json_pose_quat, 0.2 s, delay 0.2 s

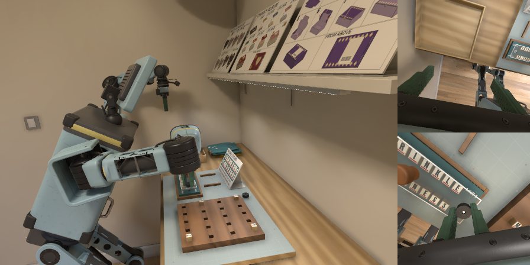R 408 -77 81, 0 0 -100, 76 -65 0, 27. L 357 394 352, 0 0 -100, 0 -100 0, 110. Base. Camera 326 -1093 554, 14 96 -24, 98 -16 -8
{"right": {"position": [0.408, -0.077, 0.081], "rotation": [0.001, -0.907, -0.421, 0.001], "gripper": 0.027}, "left": {"position": [0.357, 0.394, 0.352], "rotation": [0.000, 1.000, 0.000, 0.000], "gripper": 0.110}, "base": [0.000, 0.000, 0.000]}

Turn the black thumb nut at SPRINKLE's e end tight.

{"right": {"position": [0.409, -0.077, 0.081], "rotation": [0.001, -1.000, 0.015, 0.001], "gripper": 0.021}, "left": {"position": [0.358, 0.394, 0.352]}}
